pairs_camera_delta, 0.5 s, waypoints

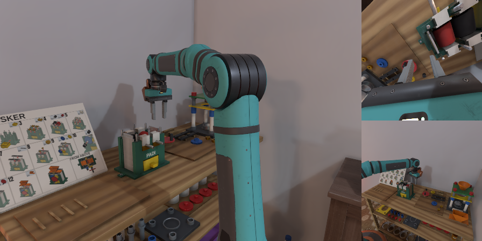R -97 -19 1103, 0 97 25, -84 13 -52, 42. Base. Camera 464, 0 -97 -26

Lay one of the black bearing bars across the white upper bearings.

position x=+41 y=+23 z=+142 rotation rx=-0.1 ry=+36.1 rz=+9.5 | base forward=+0 left=+0 turn_left=+0.0
